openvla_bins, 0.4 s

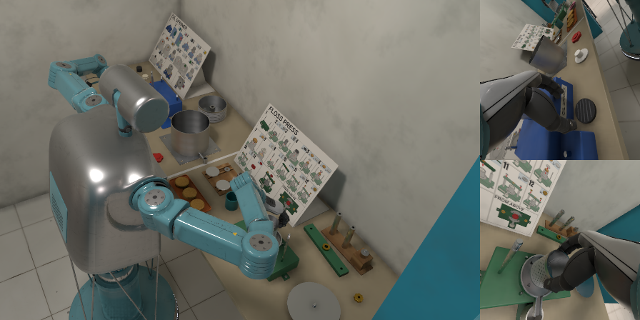R 97 212 1429, -10 73 68, 99 4 10, 61, tips 15 9 125, 25 85 125, 7 86 126. L -527 -259 1960, 9 62 78, -88 -31 35, 63, tips 15 -7 124, 24 -86 125, 9 -83 127. Base. Camera 1264, 10 -73 -68

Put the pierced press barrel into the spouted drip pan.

128 128 128 128 128 128 125 128 128 128 128 128 128 128 128 128 128 128 128 128 128 128 176 128 128 128 128 128 128 128 125 126 128 128 128
